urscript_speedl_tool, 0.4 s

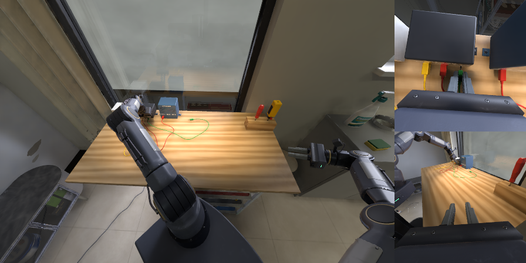R 463 552 359, -84 34 42, 45 1 89, 24. L -368 665 743, 2 90 44, 100 0 -4, 10. Base. Camera 702, 0 74 67, 100 0 0

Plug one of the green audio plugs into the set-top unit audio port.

speedl(in_tool([0.000, -0.001, -0.001, 0.00, 0.00, 0.00]), a=5) # right
rq_move(199) # right
speedl(in_tool([0.030, 0.001, 0.014, -0.01, 0.01, 0.00]), a=5) # left
rq_move(255) # left
set_base([0.000, 0.000, 0.000])
